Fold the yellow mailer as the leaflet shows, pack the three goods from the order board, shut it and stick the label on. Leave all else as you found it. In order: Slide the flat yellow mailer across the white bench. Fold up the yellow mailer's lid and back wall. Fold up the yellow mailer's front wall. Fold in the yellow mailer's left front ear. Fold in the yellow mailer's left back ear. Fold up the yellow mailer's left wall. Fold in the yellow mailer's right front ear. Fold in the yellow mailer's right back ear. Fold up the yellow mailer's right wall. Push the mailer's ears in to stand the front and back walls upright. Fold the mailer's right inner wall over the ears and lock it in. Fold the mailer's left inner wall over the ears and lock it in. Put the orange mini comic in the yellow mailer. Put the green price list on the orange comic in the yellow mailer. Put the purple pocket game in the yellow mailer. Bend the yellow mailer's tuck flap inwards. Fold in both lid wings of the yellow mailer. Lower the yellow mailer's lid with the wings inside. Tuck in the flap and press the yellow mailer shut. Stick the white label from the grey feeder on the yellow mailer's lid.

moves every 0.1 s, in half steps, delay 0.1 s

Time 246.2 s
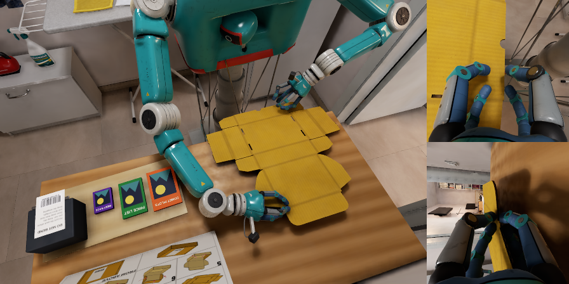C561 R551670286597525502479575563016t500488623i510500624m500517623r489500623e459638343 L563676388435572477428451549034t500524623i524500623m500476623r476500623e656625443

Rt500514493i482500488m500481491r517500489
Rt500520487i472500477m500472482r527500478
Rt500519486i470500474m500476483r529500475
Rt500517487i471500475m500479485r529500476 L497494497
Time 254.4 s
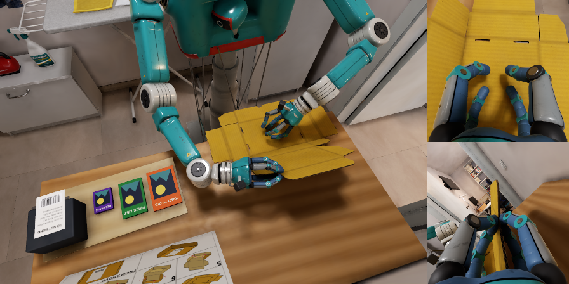C561 R544644303600491499509600497003t500493622i508500623m500510621r492500621e454641366 L548671354434571477430451551040t500524623i524500623m500471624r473500625e631626420

R494508502503504503500t500498500i503500500m500503500r497500500 Lm500494502r487500502
R496508499503504503500t500497499i503500499m500504500r496500500 L501524515m500495502
R493506498503504503500t500489500i511500499m500512501r489500501 L501524515m500496502r487500502
R475506496503502508500t500481501i522500499m500520502r480500501 Lm500496502
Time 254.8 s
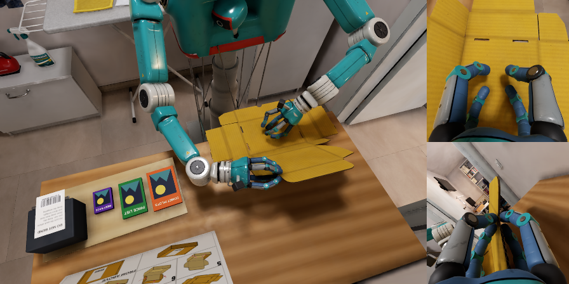C561 R543646303600494495506600499011t500489622i512500623m500513621r488500621e452642367 L548671354433571476430451552038t500524623i524500623m500472624r475500624e631626421

R453508491503498514500t500482501i520500500r482500501 Lm500497502r487500502
R427506484501496521500i512500501m500510501
R411500481497494528500t500495500r494500501 L500520513t500502500i501500500m500495501r485500502
R413494474495496535500t500498500m500501500 L498504520497502499500t500508500i508500500m500487501r477500501
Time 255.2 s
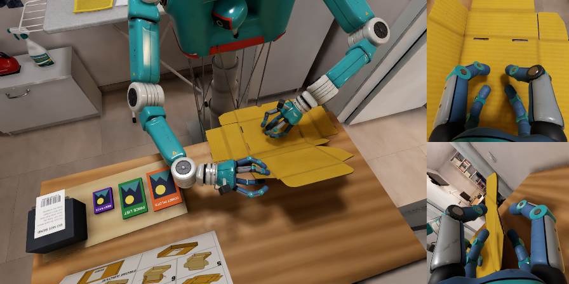C561 R531648300600506496494600500047t500470623i531500623m500531623r470500623e444641365 L548672355434571476430451552036t500524623i524500623m500475624r476500623e631626421

R427488472494500540500m500501500 L498480530486504496500m500485500r475500500
R449490517485492537500 L498462539478504497500i506500500m500486500r475500500
R464496582472476529500 L497454547474504498500m500498499
R482506622463466523500 L493458555474504498500m500505499r504500500
